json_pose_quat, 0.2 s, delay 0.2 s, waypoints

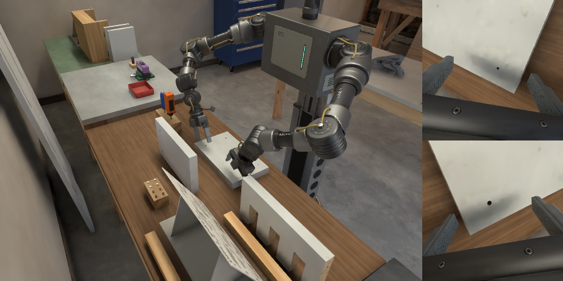R 464 -167 67, 0 47 -88, 0 88 47, 110. L 466 105 67, 0 -47 -88, 0 88 -47, 110. Base. Camera 1054 887 937, -42 -69 -59, -85 52 -1
{"right": {"position": [0.464, -0.167, 0.067], "rotation": [0.002, -0.002, -0.970, -0.242], "gripper": 0.110}, "left": {"position": [0.466, 0.105, 0.067], "rotation": [0.000, -0.002, -0.971, 0.241], "gripper": 0.110}, "base": [0.000, 0.000, 0.000]}

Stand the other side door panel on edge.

{"right": {"position": [0.464, -0.163, 0.050], "rotation": [-0.004, -0.005, -0.970, -0.243]}, "left": {"position": [0.465, 0.101, 0.050], "rotation": [-0.002, -0.003, -0.970, 0.242]}, "base": [0.000, 0.000, -0.001]}
